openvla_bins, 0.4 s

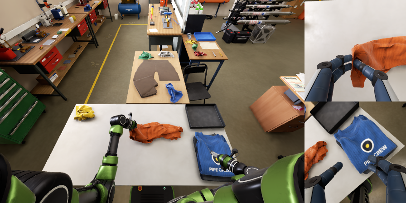R 408 347 718, 15 27 95, 79 54 -28, 60, tips 0 -39 145, 12 38 146, -12 38 146. L -169 199 920, -15 33 93, 99 10 13, 0, tips 0 3 144, 12 -14 146, -12 -12 146. Base. Head 0 52. Camera 1042, 0 -62 -79

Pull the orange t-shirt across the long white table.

128 128 128 128 128 128 122 128 128 128 128 128 128 128 128 128 83 155 162 111 118 133 0 128 128 128 128 128 128 128 128 128 128 128 128 128 128
